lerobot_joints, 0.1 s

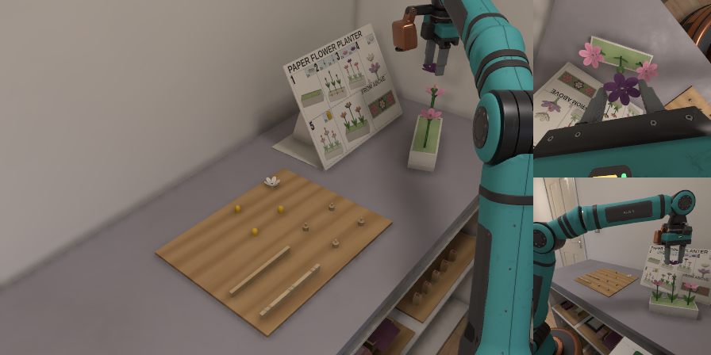R joints 29 18 67 0 95 -103, 732 -379 260, 0 0 -100, -96 28 0, 53. Camera -219 568 819, 73 -36 -58, -45 -89 -1
{"j1.pos": 29.4, "j2.pos": 17.9, "j3.pos": 66.8, "j4.pos": -0.1, "j5.pos": 95.2, "j6.pos": -103.3, "grip.pos": 49}

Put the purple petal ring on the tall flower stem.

{"j1.pos": 30.3, "j2.pos": 17.8, "j3.pos": 68.5, "j4.pos": -0.1, "j5.pos": 93.4, "j6.pos": -104.5, "grip.pos": 44}
